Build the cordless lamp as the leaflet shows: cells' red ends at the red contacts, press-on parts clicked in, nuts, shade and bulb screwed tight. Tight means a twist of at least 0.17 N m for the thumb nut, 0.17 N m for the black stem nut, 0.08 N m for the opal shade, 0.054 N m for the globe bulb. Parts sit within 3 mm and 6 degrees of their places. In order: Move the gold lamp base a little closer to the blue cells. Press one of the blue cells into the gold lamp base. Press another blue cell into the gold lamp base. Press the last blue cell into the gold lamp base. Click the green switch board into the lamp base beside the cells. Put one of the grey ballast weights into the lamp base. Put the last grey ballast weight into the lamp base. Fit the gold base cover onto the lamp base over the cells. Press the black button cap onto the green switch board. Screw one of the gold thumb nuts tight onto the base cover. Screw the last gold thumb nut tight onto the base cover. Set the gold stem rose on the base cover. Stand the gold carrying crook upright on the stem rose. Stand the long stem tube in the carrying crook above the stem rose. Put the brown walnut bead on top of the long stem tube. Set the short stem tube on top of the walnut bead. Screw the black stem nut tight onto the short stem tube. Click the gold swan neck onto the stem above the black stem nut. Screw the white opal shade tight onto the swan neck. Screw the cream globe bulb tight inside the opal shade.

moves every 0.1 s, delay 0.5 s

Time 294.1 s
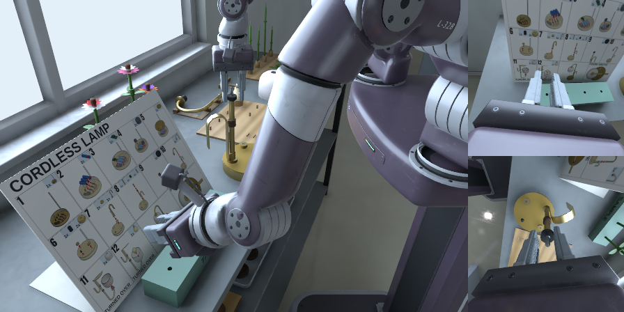C533 R499598470500600501404500471030e549492470 L467608364431555548557500582020e534515349

R502499500500449499500
R501499501500449500500
R501499501500448500500
R501499501500449500500
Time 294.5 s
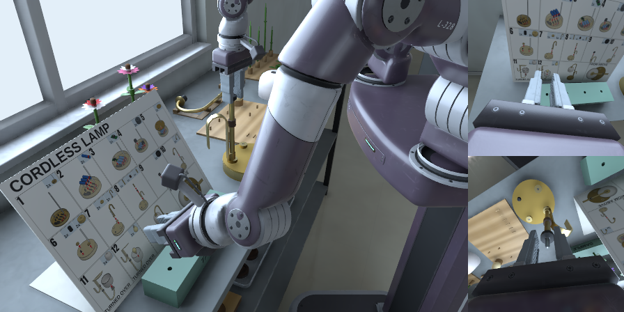C533 R499598470500600501453501412030e549492470 L466608364431555548557500582020e534515349

R501499500500449499500
R501499500500449499500
R501500500500448500500
R501500501499448500500
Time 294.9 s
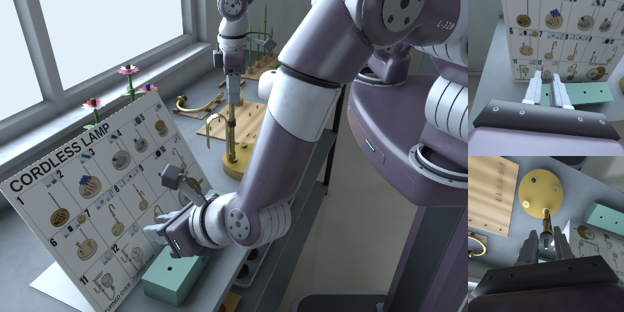C533 R499598470500600501529501404030e549492470 L466608364431555548557500582020e534515349

R501499501499449500500
R501499501500449500500
R501499500500448500500
R502499500500449500500
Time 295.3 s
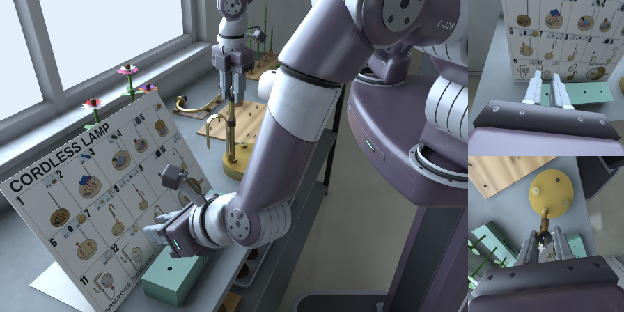C533 R499598470501600501583500444030e549492470 L466608364431555548557500582020e534515349

R501499500500448500500
R501499500500452500486
R501499501500470500500
R502500501500492500500
